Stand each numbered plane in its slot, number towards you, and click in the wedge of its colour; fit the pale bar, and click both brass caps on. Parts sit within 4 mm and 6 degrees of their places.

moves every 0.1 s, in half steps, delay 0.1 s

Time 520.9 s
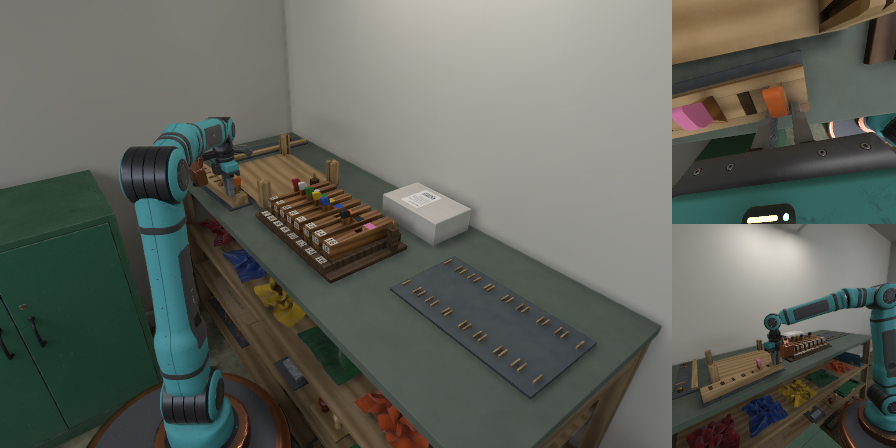C531 R408672599501600500562500421021

R501530498503500497480
R501530498505500493500
R500530500505500493500
R499530502505500493500
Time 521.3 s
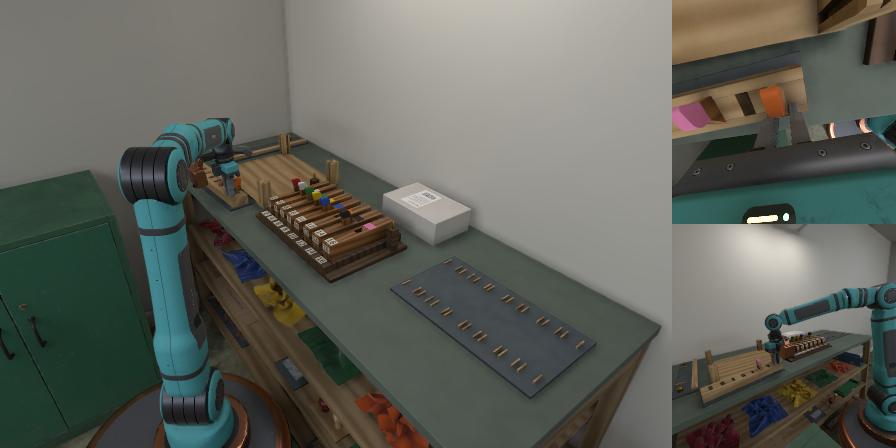C531 R408672599502600502562500422016

R500530500508500492500
R500530500508500492500
R500530500508500491500
R500530500506500492500
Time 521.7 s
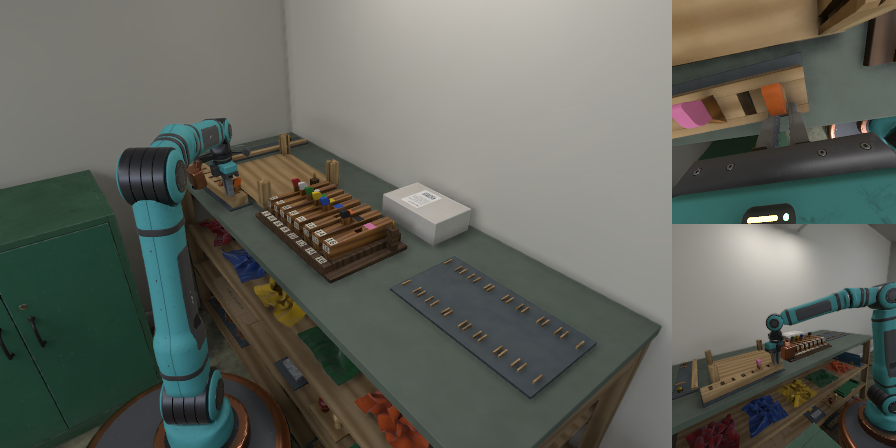C531 R408672599505600504562500422013

R500530500507500490500
R500530500507500490500
R502530501508500491500
R502530501508500492500
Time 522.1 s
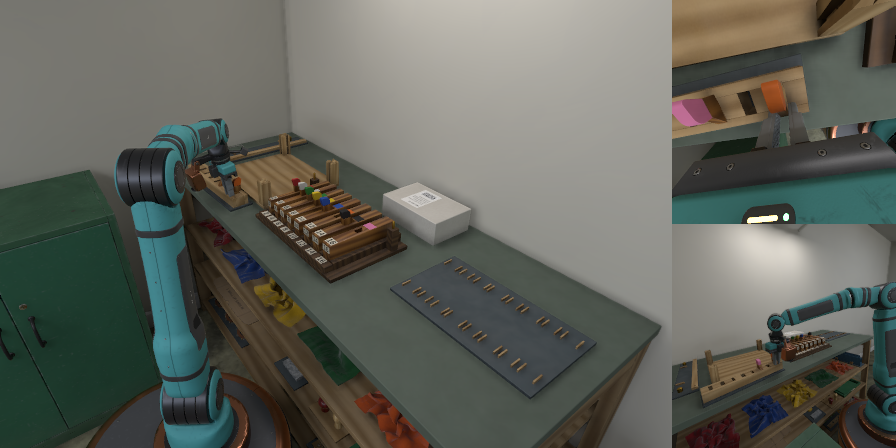C531 R408672599509599507562500422013

R502530501506500492500
R502530501506500492500
R502530501507500490500
R502528501508500491500
